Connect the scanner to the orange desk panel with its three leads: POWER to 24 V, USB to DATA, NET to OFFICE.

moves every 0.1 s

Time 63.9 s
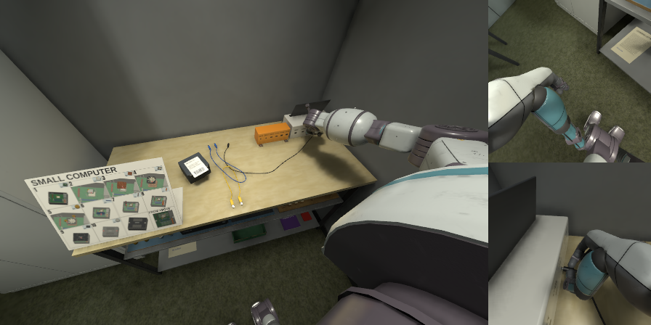C550 R605665452487587548599509510000t524543633i527568636m509555580e631576328 L440711212547588508588453507119t521514652i530370654m506370654e478619105 E469549

Rt503521489i504480487m500500499
Rt504523487i505478484
R500500502t505526485i506476482
R500499503499499500500t505528483i506473479
R501499505497496499500
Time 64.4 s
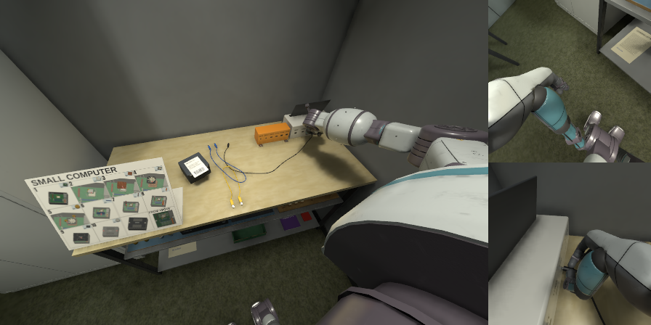C550 R605665453487587547599509510000t524544633i527568636m509555579e631577328 L440711212547588508588453507119t521514652i530370654m506370654e478619105 E469549

R501499506497495499500
R501499506t505528483
hold
hold
hold
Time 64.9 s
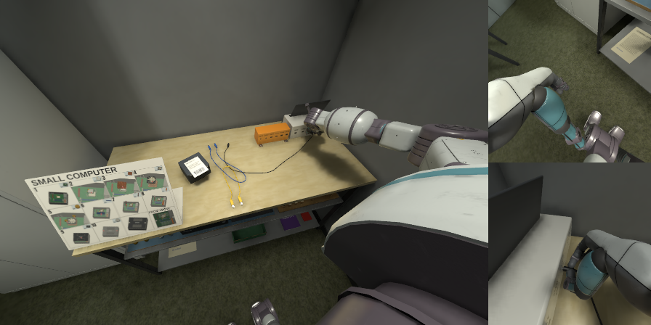C550 R605665453485588544598509515000t524544633i527568636m509555579e631576328 L440711212547588508588453507119t521514652i530370654m506370654e478619105 E469549

hold
R500500504
R500500506499500500500
hold
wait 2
R500501505
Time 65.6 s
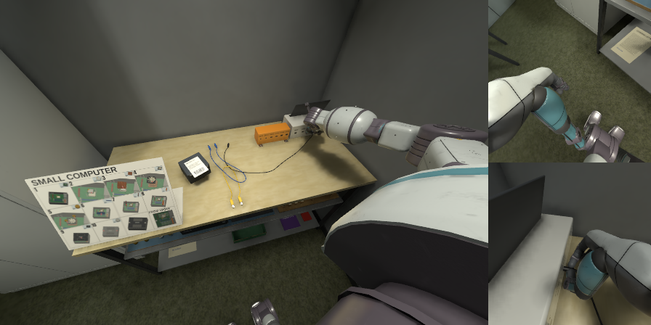C550 R605665454485589544598509515000t524544633i527568636m509555579e630577329 L440711212547588508588453506119t521514652i530370654m506370654e478619105 E469549

R500501506501500500500
hold
hold
R501500502
R502500499
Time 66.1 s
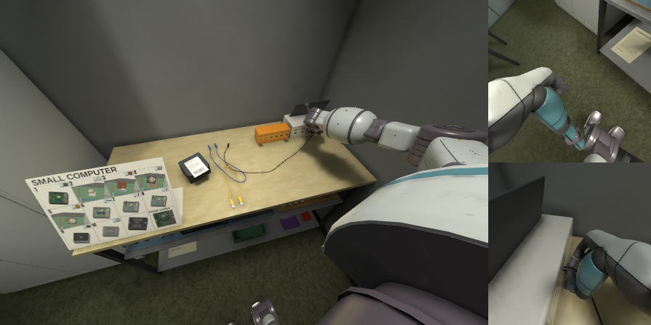C550 R605665455485588545598509515000t524544633i527568636m509555579e630577329 L440711212547588508588453506119t521514652i530370654m506370654e478619105 E469549

R502500498
Rt504522488i505478485
Rt501508497i501492496
Rt500499500i500501500
hold
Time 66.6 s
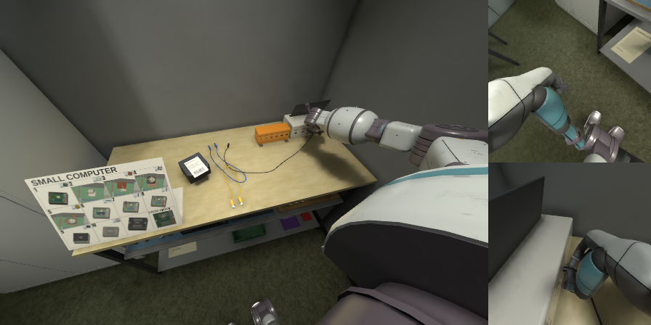C550 R605665454485588545598509515000t524544634i527568636m509555579e631576328 L440711212547588508588453507119t521514652i530370654m506370654e478619105 E469549

R501500499t500499499i500502500
Rt500499499
Rt499497500i499504500
R500500500t500494500i499508500m500499504
Rt500489502i499511499m500499508
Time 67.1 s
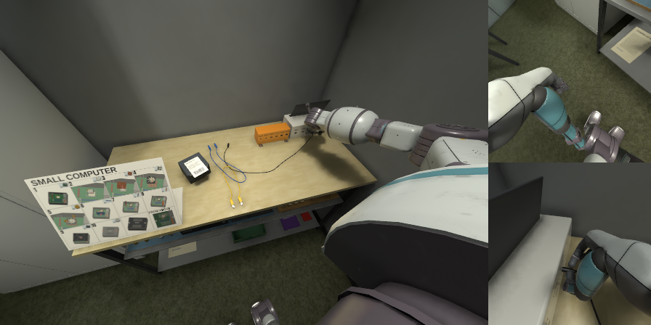C550 R605665453485588545598509515004t524539633i527573636m509555579e631576328 L440711212547588508588453507119t521514652i530370654m506370654e478619105 E469549

Rt500492500i499509499m500498509
Rt500497499m500500509
Rt500502499m500500506
R500497499m500501504
R503485491
